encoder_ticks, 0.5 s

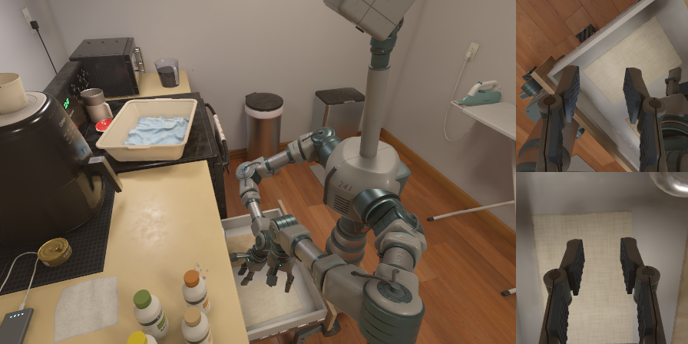R joints 74 15 -99 104 -144 84 -86, 461 24 160, 42 0 -91, 5 -100 2, 33. L joints 130 46 -119 133 -83 80 -47, 382 200 378, 5 15 -99, 79 -61 -5, 40. Torso joints 220. Base. Camera 568 614 1170, -21 -75 -62, -97 26 1
2885,2216,926,3234,414,3006,1064,33,3532,2567,692,3562,1108,2953,1516,40,220,0,0,2048

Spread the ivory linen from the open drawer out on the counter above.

2875,2203,921,3212,403,2993,1065,33,3344,2609,875,3567,1035,3079,1557,40,221,0,0,2048
